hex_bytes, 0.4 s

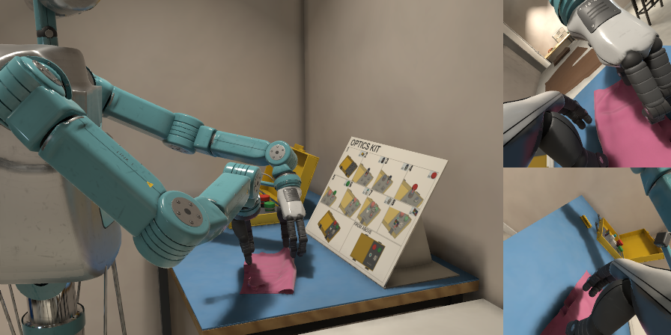R -23 426 1162, 14 99 2, -6 -2 100, 54, tips 15 13 125, 21 81 126, 4 81 126. L 78 425 1192, 0 100 -2, -26 1 97, 53, tips 15 -13 125, 21 -81 126, 4 -81 125. Base. Camera 480, -1 19 98, 100 3 0

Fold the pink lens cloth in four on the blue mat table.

7FA8778197F57A28E570E80080080080080080080080080080572281B82580E9BE710800800800800800800800800800800800800
